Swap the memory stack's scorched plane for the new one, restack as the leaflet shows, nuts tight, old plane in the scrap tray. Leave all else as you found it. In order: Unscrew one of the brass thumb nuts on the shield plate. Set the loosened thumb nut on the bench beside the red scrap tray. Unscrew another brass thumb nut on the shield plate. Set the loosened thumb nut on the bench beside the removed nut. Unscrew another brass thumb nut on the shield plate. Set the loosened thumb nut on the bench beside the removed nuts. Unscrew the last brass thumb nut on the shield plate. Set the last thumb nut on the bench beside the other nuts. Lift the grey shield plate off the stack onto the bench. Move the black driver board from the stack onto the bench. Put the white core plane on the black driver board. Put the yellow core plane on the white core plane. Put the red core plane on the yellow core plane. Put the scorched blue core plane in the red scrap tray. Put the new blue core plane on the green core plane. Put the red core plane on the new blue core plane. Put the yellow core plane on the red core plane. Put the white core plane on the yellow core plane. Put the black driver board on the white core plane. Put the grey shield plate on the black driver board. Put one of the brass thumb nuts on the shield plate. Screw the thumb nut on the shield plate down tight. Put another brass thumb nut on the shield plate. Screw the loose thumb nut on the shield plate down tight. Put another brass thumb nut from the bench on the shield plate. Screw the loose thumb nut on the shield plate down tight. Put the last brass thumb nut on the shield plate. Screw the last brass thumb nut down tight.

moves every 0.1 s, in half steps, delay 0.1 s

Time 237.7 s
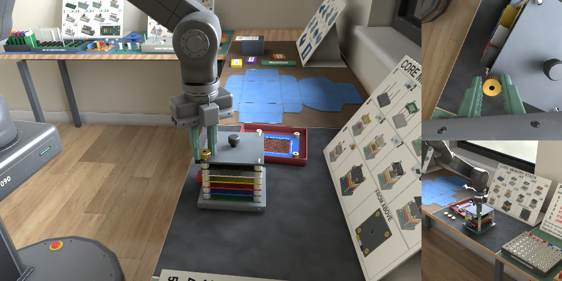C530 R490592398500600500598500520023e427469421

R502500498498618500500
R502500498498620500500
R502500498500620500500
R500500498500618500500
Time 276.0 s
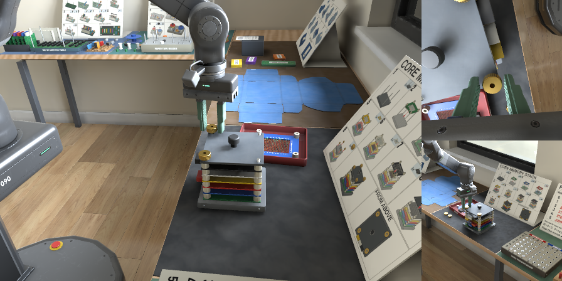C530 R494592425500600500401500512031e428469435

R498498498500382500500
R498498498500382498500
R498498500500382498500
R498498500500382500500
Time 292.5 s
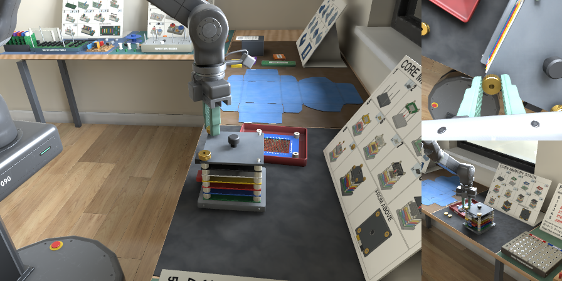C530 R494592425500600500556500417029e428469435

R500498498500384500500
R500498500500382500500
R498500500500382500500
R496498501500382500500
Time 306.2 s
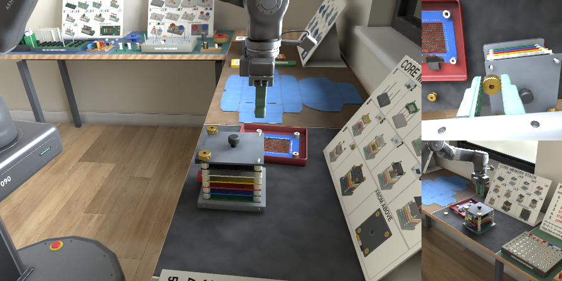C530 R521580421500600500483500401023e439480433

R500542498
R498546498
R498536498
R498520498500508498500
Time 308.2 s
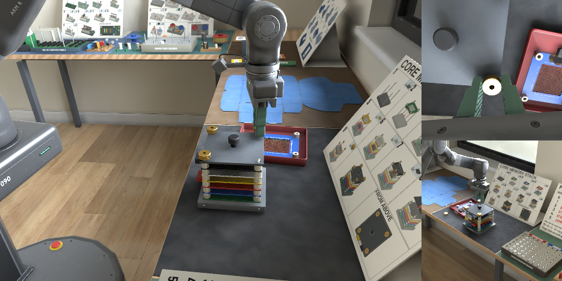C530 R521592421500600500520500598023e443485433

R502500498500618498500
R502500498500618500500
R502500498500620500500
R502500498498620498500
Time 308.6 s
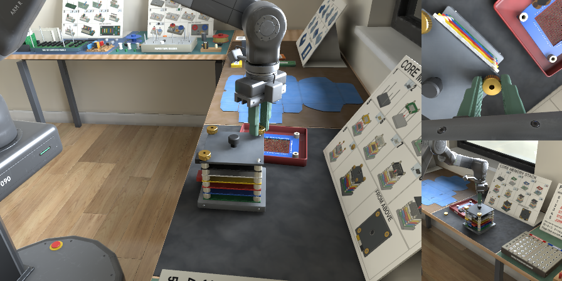C530 R521592421500600500583500556023e443485433

R502500498498620500500
R499500496500620500500
R499500496500618498500
R499500496500618500500
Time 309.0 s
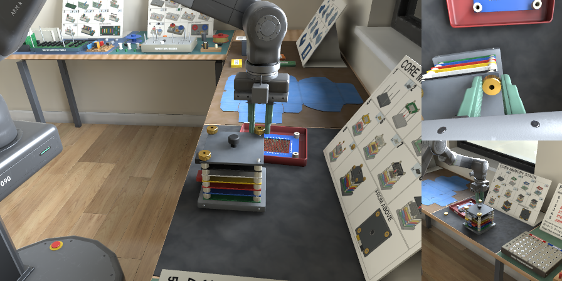C530 R521592421500600500591500459023e443485433

R499500496500620500500
R497500496498612500500
R497500496498570500500
hold
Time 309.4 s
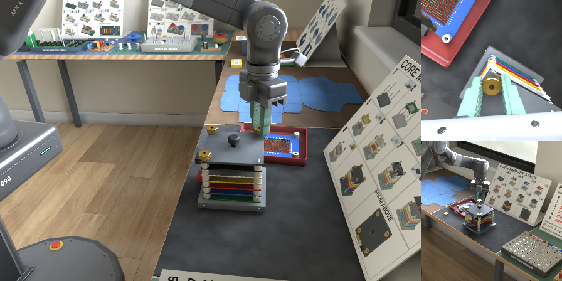C530 R521592421500600500531500405023e443485433

hold
hold
R498498498500500500500
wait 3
R498498498500498500510
R498500498500488500508
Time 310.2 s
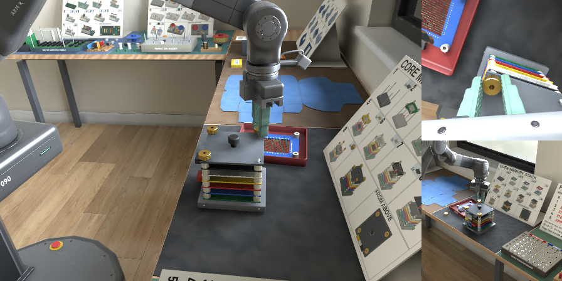C530 R521592421500600500528501404023e443485433

R498498498500448500500
R498496498500404500500
R498496498500386498500
R498498498500382498500
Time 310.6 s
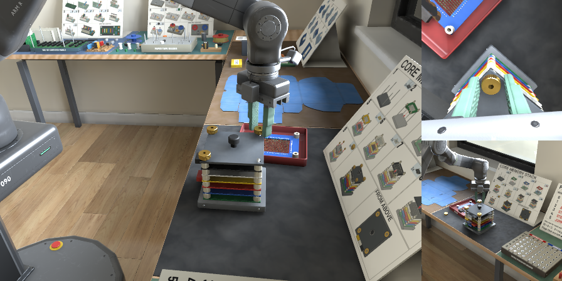C530 R521592421500600500577500436031e443485433

R498498498500382500500
R498498500500382500500
R498498500500382500500
R498498500500382500500
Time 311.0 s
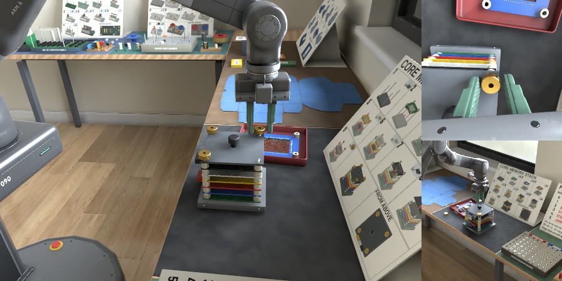C530 R521592421500600500598500520031e442484433

R498498498500384500500
R498498498500384500500
R498498498500382500500
R498500500500382500500
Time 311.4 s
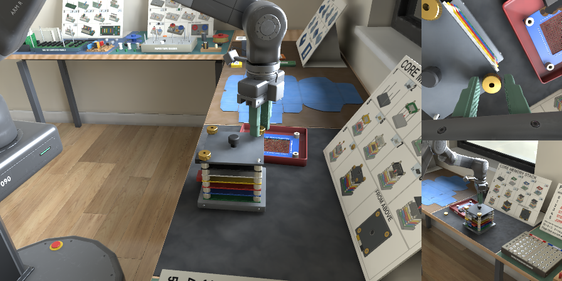C530 R521591420500600500546500589031e442484433

R498500500500382500500
R498498500500382500500
R498498498500382500500
R498498498500382500500
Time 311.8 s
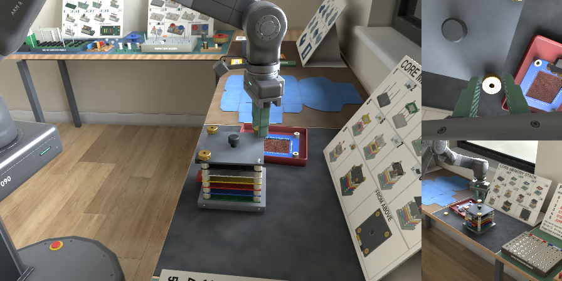C530 R521592421500600500470500595031e443485433

R498498498500384500500
R498498500500384500500
R498498500500382500500
R498498500500382500500
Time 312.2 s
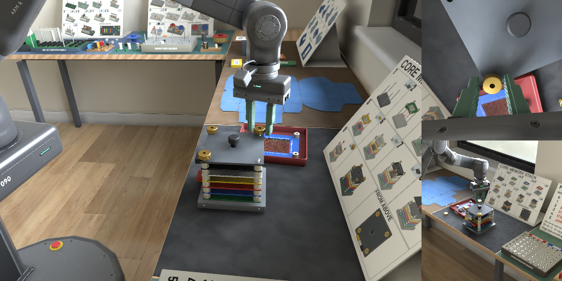C530 R521592421500600500403500526031e443485433

R498498498500382500500
R498498498500382500500
R498498498500382500500
R498498500502382500500
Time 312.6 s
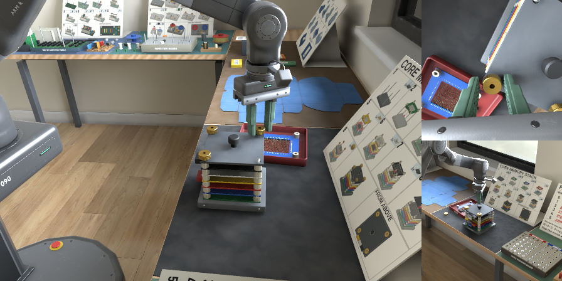C530 R521592421500600500419500441031e443485433

R498498500502382500500
R498498498500390500483
R498498498500430500500
R498498498500482500500
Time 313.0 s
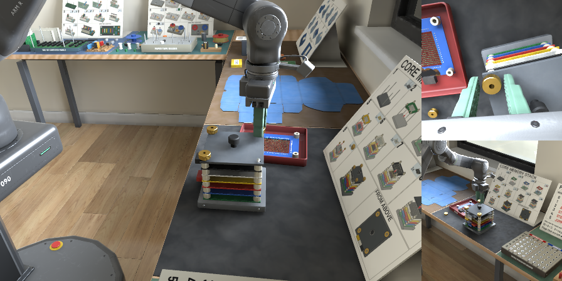C530 R521592421499600500480500402031e443485433

R498498498500544498500
R498498500500592498500
R498498500500614500500
R498498500500618500500
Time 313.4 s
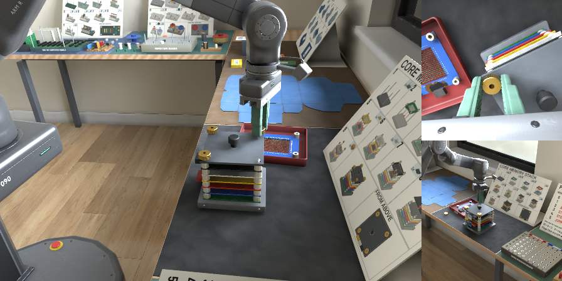C530 R521592420500600500431500427023e442484433

R498498500500620500500
R498498500500620500500
R498498500500618500500
R498498500500618500500
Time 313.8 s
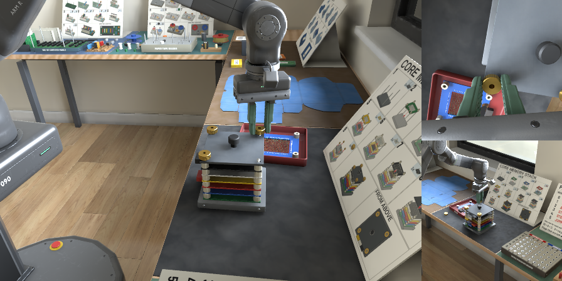C530 R521592420500600500400500509023e442484433

R500498500500618500500
R500498500500618500500
R500498500500618500500
R500498500500620498500
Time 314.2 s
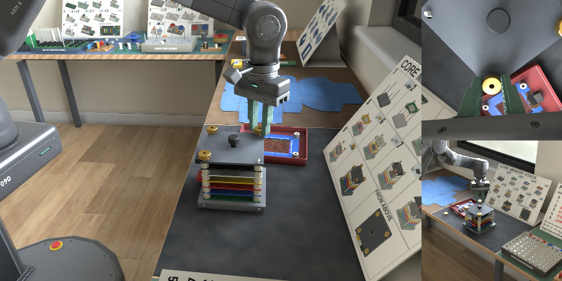C530 R521592421499600500445500583023e443485433

R500498500500620498500
R500498500500618500500
R500498500500618500500
R500498500500618498500
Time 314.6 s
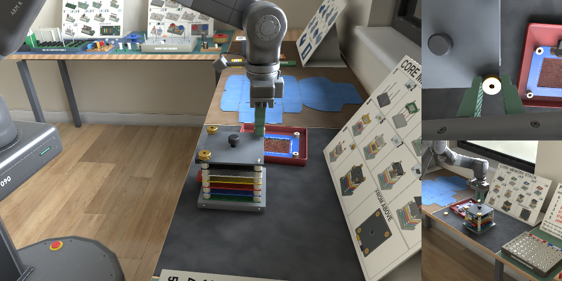C530 R521592421499600500520500598023e443485433

R500498498500618498500
R500498498500618500500
R500498498500620500500
R500498498500620500500
